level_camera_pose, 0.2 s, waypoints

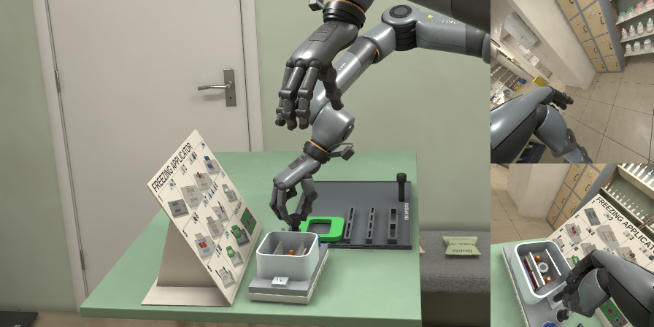R 68 628 1618, -1 100 -1, -97 -1 -23, 18, tips 17 28 123, 25 62 124, 6 63 124, -14 43 56. L 85 285 1180, 0 100 0, 71 0 70, 96, tips 17 13 122, 29 -106 123, 6 -107 125, -18 -107 121. Camera 748, -2 29 96, 100 7 0
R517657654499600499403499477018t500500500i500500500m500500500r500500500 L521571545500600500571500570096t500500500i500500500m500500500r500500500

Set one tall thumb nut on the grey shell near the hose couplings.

R517657654499600500401499511003t502517495i499492497m500491496
